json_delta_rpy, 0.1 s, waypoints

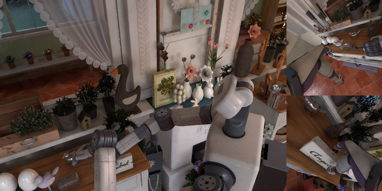R 632 -28 944, -14 -22 -96, 78 -62 3, 62, tips 15 8 125, 24 85 126, 7 86 126, -10 40 63, -21 39 59. L 550 233 1247, 0 0 -100, -100 0 0, 96, tips 15 12 123, 21 -106 124, 4 -106 125, -13 -107 122, -28 -104 102. Base. Camera 41 715 2032, 38 -73 -57, -90 -44 -4

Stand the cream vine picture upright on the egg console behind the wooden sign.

{"right": {"position": {"x": 0.1, "y": 0.1, "z": 13.1}, "grip": 0.66, "thumb": {"thumb_x": 0.0, "thumb_y": 0.2, "thumb_z": 0.0}, "index": {"index_x": 0.0, "index_y": 0.5, "index_z": -0.1}, "middle": {"middle_x": -0.1, "middle_y": 0.7, "middle_z": -0.1}, "ring": {"ring_x": 0.0, "ring_y": 0.0, "ring_z": 1.3}, "little": {"little_x": -0.2, "little_y": -0.3, "little_z": -0.1}}, "left": {"position": {"x": -0.2, "y": -0.1, "z": 0.1}}, "base": {"forward": -0.5, "left": -0.2, "turn_left": 0.0}}
